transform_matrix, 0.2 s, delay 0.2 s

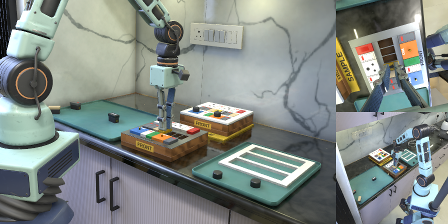R 334 -285 72, -1 0 -100, -89 46 1, 14. Base. Camera -719 -489 421, 94 18 -28, 19 -98 3
matrix: -0.456 -0.890 -0.006 0.334 -0.890 0.456 0.004 -0.285 -0.001 0.007 -1.000 0.072; gripper: 0.014
base: 0.000 0.000 0.000

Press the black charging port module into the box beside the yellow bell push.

matrix: -0.567 -0.824 -0.006 0.346 -0.824 0.567 0.002 -0.270 0.002 0.006 -1.000 0.106; gripper: 0.054
